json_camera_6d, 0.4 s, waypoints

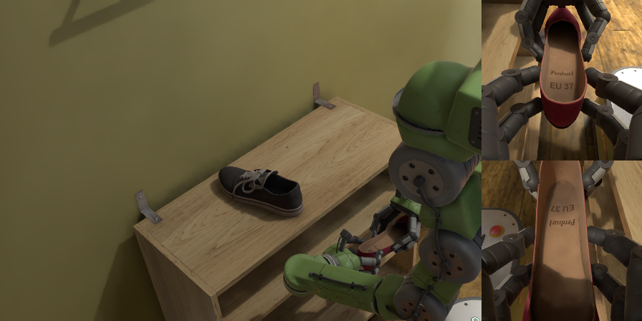R 382 213 1535, -52 85 -3, -65 -37 66, 43, tips 19 -30 146, 18 29 146, -18 18 144, -18 -24 145. L 322 235 1490, 74 -9 67, 64 41 -65, 38, tips 18 27 145, 18 -26 145, -18 -25 146, -18 27 146. Camera 1620, -14 -78 -61
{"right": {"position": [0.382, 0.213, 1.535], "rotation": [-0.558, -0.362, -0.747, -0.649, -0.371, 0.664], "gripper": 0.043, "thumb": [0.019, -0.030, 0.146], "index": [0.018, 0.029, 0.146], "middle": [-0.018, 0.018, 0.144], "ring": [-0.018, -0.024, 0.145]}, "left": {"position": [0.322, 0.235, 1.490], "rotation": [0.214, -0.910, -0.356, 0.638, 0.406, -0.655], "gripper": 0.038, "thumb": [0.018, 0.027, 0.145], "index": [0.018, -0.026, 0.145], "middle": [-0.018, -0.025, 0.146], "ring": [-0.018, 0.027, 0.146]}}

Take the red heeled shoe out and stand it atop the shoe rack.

{"right": {"position": [0.383, 0.214, 1.535], "rotation": [-0.561, -0.358, -0.747, -0.648, -0.372, 0.665], "gripper": 0.028, "thumb": [0.018, -0.002, 0.135], "index": [0.018, -0.013, 0.127], "middle": [-0.018, -0.003, 0.137], "ring": [-0.018, 0.003, 0.135]}, "left": {"position": [0.320, 0.234, 1.488], "rotation": [0.215, -0.910, -0.354, 0.637, 0.406, -0.655], "gripper": 0.049, "thumb": [0.018, 0.034, 0.145], "index": [0.018, -0.033, 0.146], "middle": [-0.018, -0.033, 0.146], "ring": [-0.018, 0.034, 0.146]}}
